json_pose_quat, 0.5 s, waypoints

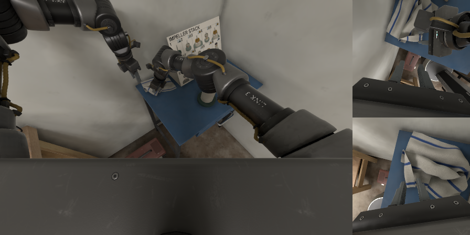R 638 133 849, 17 32 -93, 89 -46 1, 28. L 598 212 982, 5 -7 -100, -70 -72 2, 36. Base. Head 0 62. Camera 115 0 1441, 47 0 -88, 0 -100 0
{"right": {"position": [0.638, 0.133, 0.849], "rotation": [0.095, -0.839, -0.511, -0.161], "gripper": 0.028}, "left": {"position": [0.598, 0.212, 0.982], "rotation": [0.023, 0.925, -0.376, 0.036], "gripper": 0.036}, "base": [0.000, 0.000, 0.000], "head": [-0.001, 1.081]}

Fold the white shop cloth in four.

{"right": {"position": [0.638, 0.136, 0.824], "rotation": [0.093, -0.850, -0.491, -0.168]}}
